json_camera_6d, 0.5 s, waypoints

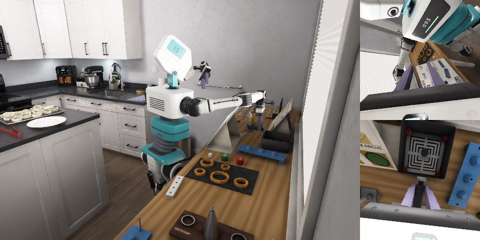R 604 64 1651, 8 96 28, -46 28 -84, 29. L 194 -271 1688, -5 74 -67, -37 61 70, 46. Base. Camera 1566, 0 -95 -32
{"right": {"position": [0.604, 0.064, 1.651], "rotation": [0.883, 0.062, -0.465, -0.462, 0.280, -0.841], "gripper": 0.029}, "left": {"position": [0.194, -0.271, 1.688], "rotation": [-0.927, -0.286, -0.241, -0.370, 0.608, 0.703], "gripper": 0.046}, "base": [0.000, 0.000, 0.000]}

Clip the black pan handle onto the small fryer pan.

{"right": {"position": [0.605, 0.073, 1.655], "rotation": [0.883, 0.062, -0.464, -0.462, 0.281, -0.841], "gripper": 0.000}, "left": {"position": [0.194, -0.271, 1.688], "rotation": [-0.928, -0.285, -0.240, -0.368, 0.608, 0.703], "gripper": 0.046}, "base": [0.000, 0.000, 0.000]}
